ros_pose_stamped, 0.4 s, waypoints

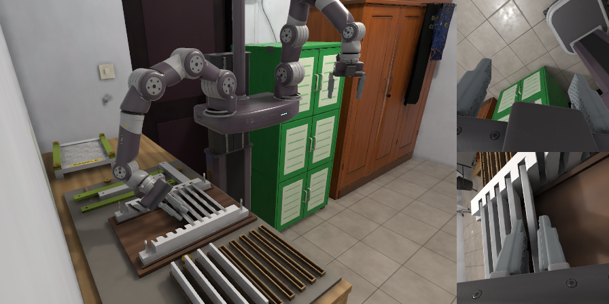R 255 -478 67, 65 49 -59, 0 -77 -64, 17. L 326 209 354, 0 0 -100, -71 -70 0, 94. Base. Camera 948 -782 592, -75 53 -39, 58 81 -2
right_pose: {position: {x: 0.2547, y: -0.4780, z: 0.0673}, orientation: {x: -0.883, y: 0.119, z: -0.323, w: 0.320}}
right_gripper: {position: 0.0170}
left_pose: {position: {x: 0.3265, y: 0.2090, z: 0.3541}, orientation: {x: 0.923, y: -0.385, z: 0.000, w: 0.001}}
left_gripper: {position: 0.0940}
base: {forward: 0.0000, left: 0.0000, turn_left: 0.000}

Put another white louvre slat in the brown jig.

right_pose: {position: {x: 0.2546, y: -0.4840, z: 0.0748}, orientation: {x: -0.883, y: 0.118, z: -0.323, w: 0.320}}
right_gripper: {position: 0.0221}
left_pose: {position: {x: 0.3264, y: 0.2088, z: 0.3541}, orientation: {x: 0.923, y: -0.385, z: 0.000, w: 0.001}}
